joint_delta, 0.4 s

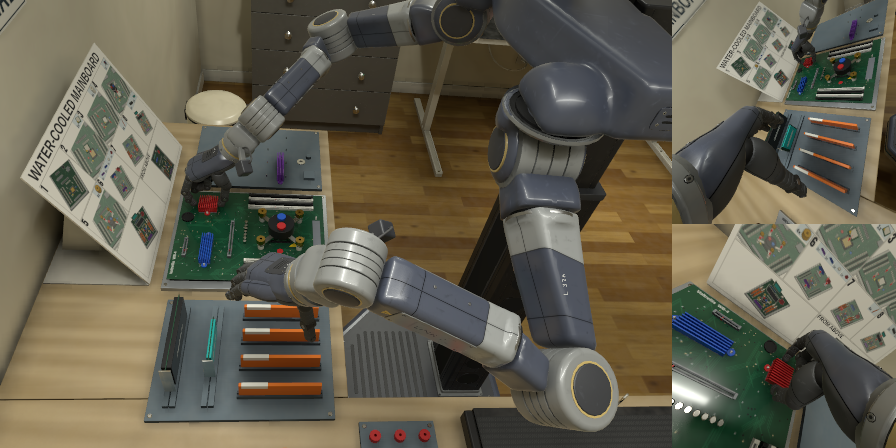R joints 28 62 -97 80 28 -62 69, 568 -74 28, 0 1 -100, 100 0 0, 26, tips 14 20 123, 15 76 124, 6 45 63, -10 43 56, -22 41 51. L joints 86 62 -73 108 86 -81 -30, 413 310 192, 0 0 -100, -71 70 0, 96, tips 15 12 123, 21 -106 124, 4 -106 125, -13 -107 122, -28 -104 102. Torso joints 608. Base. Camera 424 746 825, -12 -69 -72, -99 6 10

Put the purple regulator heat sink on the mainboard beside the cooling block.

R503507506510507491495506t501494501i500503501m500499510r500496506l501498505 L501499500501500500500500 B500500500
